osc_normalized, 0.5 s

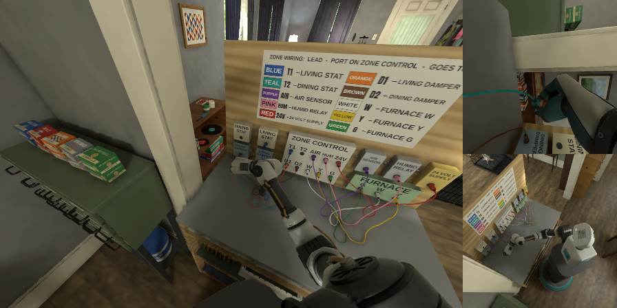R 581 -299 992, 72 -15 -68, 35 92 17, 1, tips 15 35 124, 16 57 126, 6 45 63, -10 43 56, -22 42 51. Base. Head -25 39. Camera 69 -41 1557, 70 -32 -63, -42 -91 0

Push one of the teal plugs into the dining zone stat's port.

[0.612, -0.238, 0.285, 0.120, -0.017, -0.448, 0.99, 0.000, 0.000, 0.000, 0.000, 0.000, 0.000, 0.000, 0.000, 0.000, 0.000, 0.000, 0.000, 0.000, 0.000, 0.000, 0.000, 0.000, 0.000, 0.000, 0.000]
